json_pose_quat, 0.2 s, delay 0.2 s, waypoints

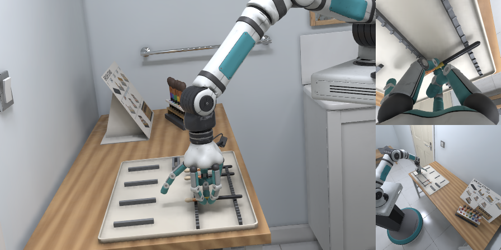R 210 640 39, 0 0 -100, -72 69 0, 11, tips 0 -10 147, -20 7 93, 9 13 148, -9 13 148, -109 -35 131. Base. Camera -679 1520 571, 70 -66 -26, -70 -71 -10
{"arm": {"position": [0.210, 0.640, 0.039], "rotation": [0.002, -0.392, 0.920, 0.000], "gripper": 0.011, "thumb": [0.000, -0.010, 0.147], "index": [-0.020, 0.007, 0.093], "middle": [0.009, 0.013, 0.148], "ring": [-0.009, 0.013, 0.148], "little": [-0.109, -0.035, 0.131]}, "base": [0.000, 0.000, 0.000]}

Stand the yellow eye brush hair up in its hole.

{"arm": {"position": [0.288, 0.562, 0.089], "rotation": [0.046, -0.363, 0.930, 0.029], "gripper": 0.000, "thumb": [0.000, -0.008, 0.146], "middle": [0.008, 0.011, 0.147], "ring": [-0.008, 0.011, 0.147], "little": [-0.110, -0.036, 0.130]}, "base": [0.001, 0.000, 0.000]}
